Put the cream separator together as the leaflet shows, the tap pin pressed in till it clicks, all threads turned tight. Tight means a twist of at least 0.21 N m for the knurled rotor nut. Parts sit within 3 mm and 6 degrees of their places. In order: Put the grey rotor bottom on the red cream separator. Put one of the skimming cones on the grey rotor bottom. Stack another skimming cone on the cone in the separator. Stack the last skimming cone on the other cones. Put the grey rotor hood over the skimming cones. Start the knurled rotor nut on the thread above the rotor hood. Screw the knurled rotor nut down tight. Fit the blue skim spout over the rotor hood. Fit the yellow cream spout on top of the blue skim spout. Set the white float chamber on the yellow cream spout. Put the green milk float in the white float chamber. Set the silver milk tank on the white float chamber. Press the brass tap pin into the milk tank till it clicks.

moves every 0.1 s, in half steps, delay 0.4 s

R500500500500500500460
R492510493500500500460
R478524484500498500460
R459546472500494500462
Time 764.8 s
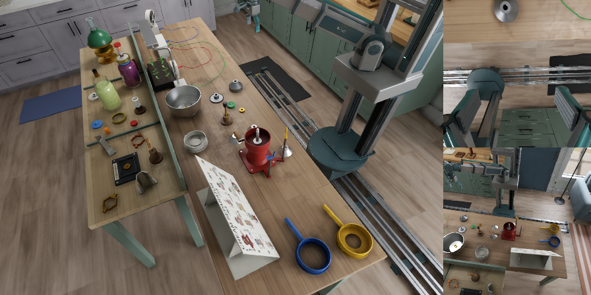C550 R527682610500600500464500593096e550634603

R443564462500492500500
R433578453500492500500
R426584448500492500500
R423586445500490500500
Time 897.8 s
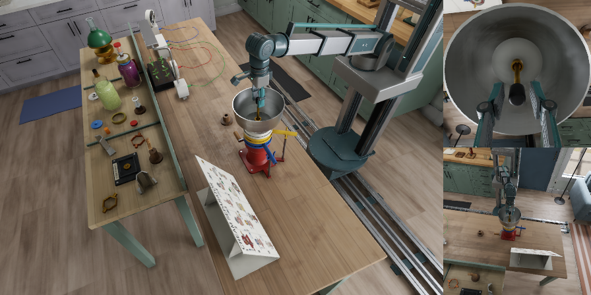C550 R520673447499600500464500593040e539625461

R500480500
R499458502500500500540
R497440509500500500540
R492440523500500500540
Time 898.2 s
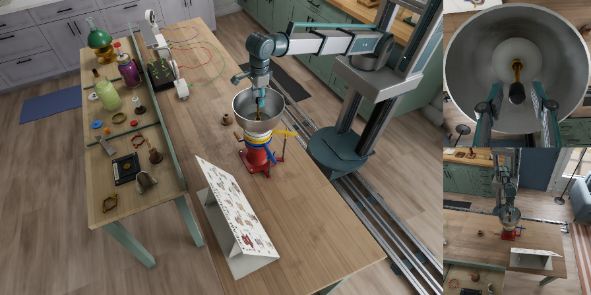C550 R520672447499600500464500593040e539624461

R482452553497500501540
R473466582497500501537
R467484605
R465496613
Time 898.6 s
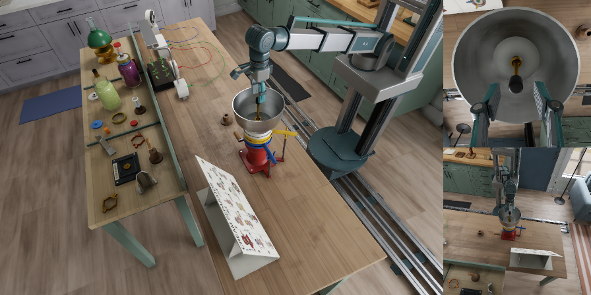C550 R520667448499600500464500593047e539619461

R464504617
R464508617
R463508612502500501500
R466508603
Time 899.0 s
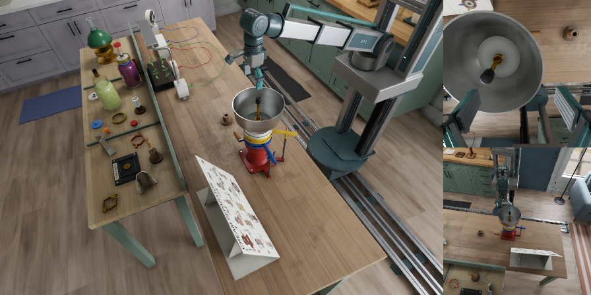C550 R515660462499600499464501593096e536613473

R473506582
R483506560
R489504532
R496502513
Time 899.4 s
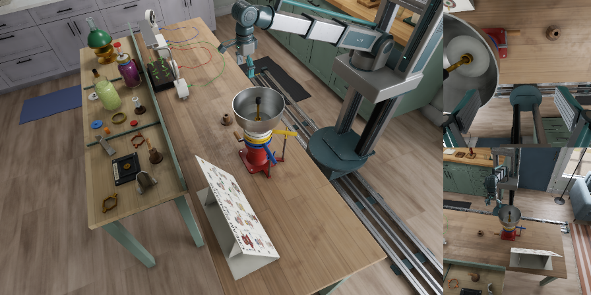C550 R510661480499600499464501593096e531614491

hold
hold
hold
hold
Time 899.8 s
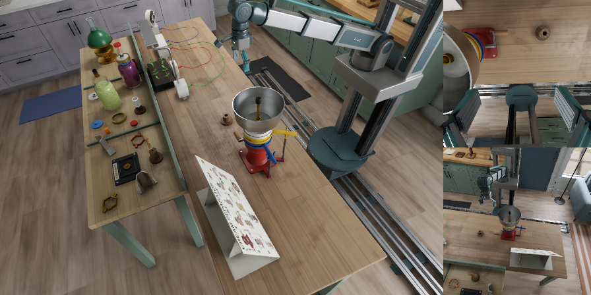C550 R506662492499600499464500593096e527615502

hold
hold
hold
hold
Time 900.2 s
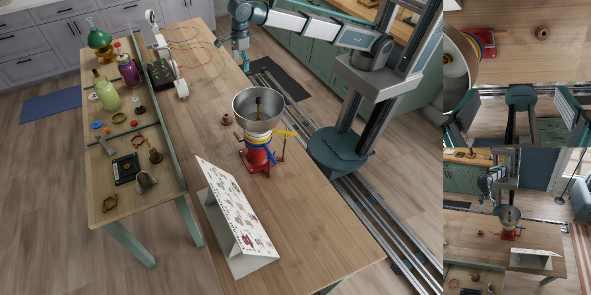C550 R506662493499600499464500593096e527615502

hold
hold
hold
hold
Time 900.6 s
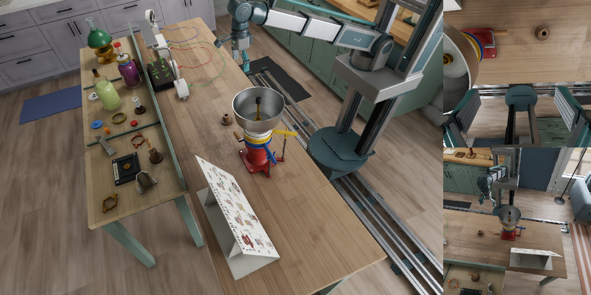C550 R506662492499600499464500593096e527615502

done
